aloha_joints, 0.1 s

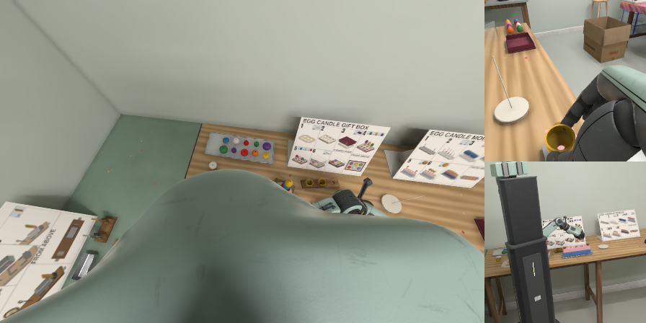R joints 84 2 111 -22 -69 78, 91 -574 964, 30 -51 -80, -86 -50 0, 19, tips 20 30 148, 20 82 150, 8 54 76, -14 51 67. Torso joints 725. Base. Camera 90 -15 1684, 43 -10 -90, -23 -97 0
[1.465, 0.042, 1.944, -0.388, -1.198, 1.363, 0.17, 0.020, 0.030, 0.148, 0.020, 0.082, 0.150, 0.008, 0.054, 0.076, -0.014, 0.051, 0.067, 0.725, 0.000, 0.000, 0.000]

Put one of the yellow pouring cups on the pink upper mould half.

[1.436, 0.049, 1.900, -0.494, -1.225, 1.495, 0.04, 0.021, 0.039, 0.147, 0.021, 0.074, 0.148, 0.008, 0.054, 0.076, -0.014, 0.051, 0.067, 0.725, 0.000, 0.000, 0.000]
